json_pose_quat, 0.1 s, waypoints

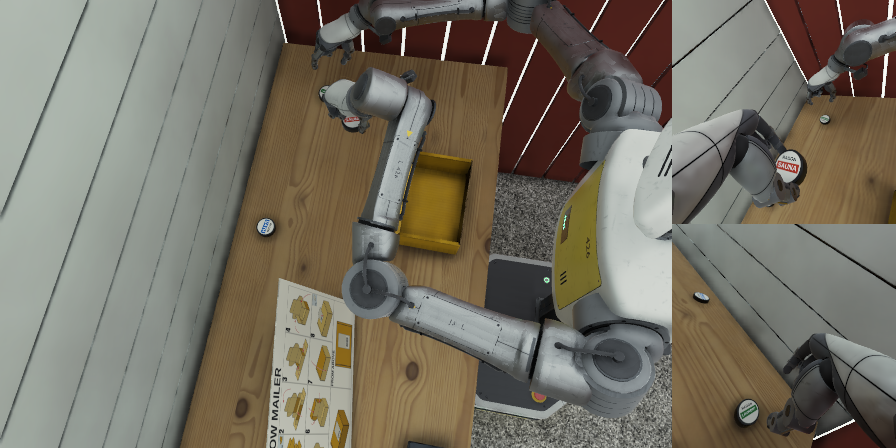R 696 -507 145, 19 8 -98, 89 41 21, 42, tips 12 11 134, 16 91 136, 7 47 80, -11 43 72. L 580 -236 347, -6 4 -100, -83 56 7, 30, tips 13 -17 134, 17 -78 136, 7 -48 68, -11 -46 60. Base. Camera 428 355 1388, 13 -31 -94, -98 -18 -7
{"right": {"position": [0.696, -0.507, 0.145], "rotation": [0.057, 0.537, 0.837, 0.086], "gripper": 0.042, "thumb": [0.012, 0.011, 0.134], "index": [0.016, 0.091, 0.136], "middle": [0.007, 0.047, 0.080], "ring": [-0.011, 0.043, 0.072]}, "left": {"position": [0.580, -0.236, 0.347], "rotation": [0.015, 0.470, -0.882, -0.031], "gripper": 0.030, "thumb": [0.013, -0.017, 0.134], "index": [0.017, -0.078, 0.136], "middle": [0.007, -0.048, 0.068], "ring": [-0.011, -0.046, 0.060]}, "base": [0.000, 0.000, 0.000]}

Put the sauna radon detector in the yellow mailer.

{"right": {"position": [0.696, -0.507, 0.146], "thumb": [0.012, 0.010, 0.134], "ring": [-0.011, 0.043, 0.071]}, "left": {"position": [0.551, -0.246, 0.354], "rotation": [0.018, 0.476, -0.879, -0.032], "gripper": 0.014, "thumb": [0.014, -0.033, 0.132], "index": [0.017, -0.064, 0.133], "ring": [-0.011, -0.045, 0.062]}, "base": [-0.001, 0.000, 0.000]}
